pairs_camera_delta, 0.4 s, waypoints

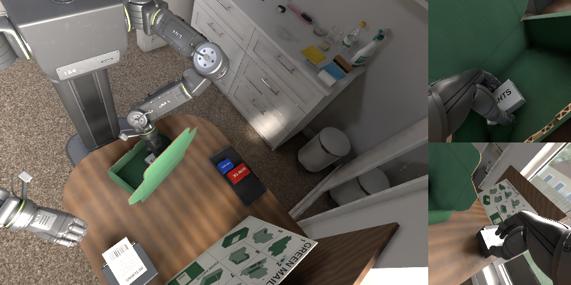R -349 214 608, 4 53 85, 98 16 -14, 24, tips 13 21 104, 17 57 105, 4 57 105, -10 58 102, -23 60 92. L -222 62 922, -22 47 85, -75 -65 16, 64, tips 12 -1 105, 17 -78 105, 3 -77 106, -10 -78 102, -23 -76 91. Base. Camera 888, 22 -47 -86

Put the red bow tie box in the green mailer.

R: position x=+0 y=+0 z=+0 rotation rx=+0.0 ry=-0.1 rz=+0.0 grip=+1 thumb thumb_x=+0 thumb_y=+0 thumb_z=+0 index index_x=+0 index_y=+0 index_z=+0 middle middle_x=+0 middle_y=+0 middle_z=+0 ring ring_x=+0 ring_y=+0 ring_z=+0 little little_x=+0 little_y=+0 little_z=+0 | L: position x=+28 y=-49 z=-54 rotation rx=+0.2 ry=+1.3 rz=+3.2 grip=+4 thumb thumb_x=+0 thumb_y=+2 thumb_z=+0 index index_x=+0 index_y=-2 index_z=+0 middle middle_x=+0 middle_y=-2 middle_z=+0 ring ring_x=+0 ring_y=-1 ring_z=+0 little little_x=-1 little_y=-4 little_z=-2 | base forward=+0 left=+0 turn_left=+0.0
